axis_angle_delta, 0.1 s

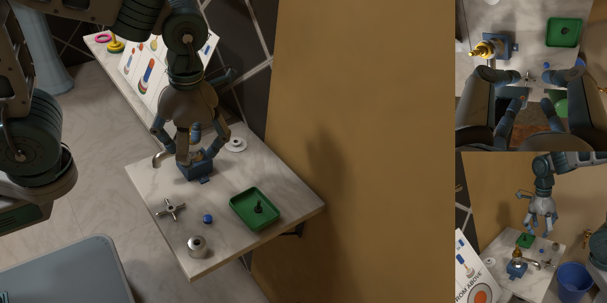R 446 -180 179, 0 0 -100, -59 -81 0, 55, tips 0 -37 157, 37 0 157, 0 37 157, -37 0 157. Camera 245 -700 705, 34 63 -69, 88 -47 1

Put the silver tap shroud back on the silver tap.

position: -2.1 -4.9 -1.1; rotation: -0.11 0.09 -0.99 4.0; gripper: 5.5; thumb: 0.0 0.0 0.0; index: 0.0 0.0 0.0; middle: 0.0 0.0 0.0; ring: 0.0 0.0 0.0
